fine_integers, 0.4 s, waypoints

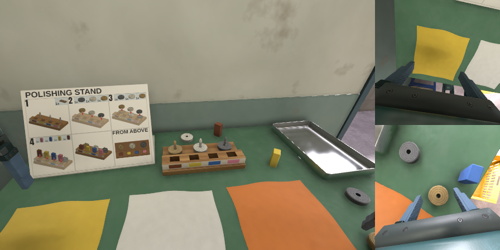R 269 -494 45, 22 -26 -94, -75 -67 1, 77. L 368 333 209, -1 0 -100, 1 -100 0, 110. Base. Head -6 31. Camera 119 -9 468, 85 -9 -52, -10 -99 0
26930,-49441,4466,26950,-12046,4722,7685,36809,33275,20935,31405,107,-91,11000,0,0,0,-1008,5493

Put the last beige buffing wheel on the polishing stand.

26942,-49453,3329,26950,-12045,4718,7685,36813,33250,20926,31406,107,-92,11000,-6,-2,0,-1003,5510
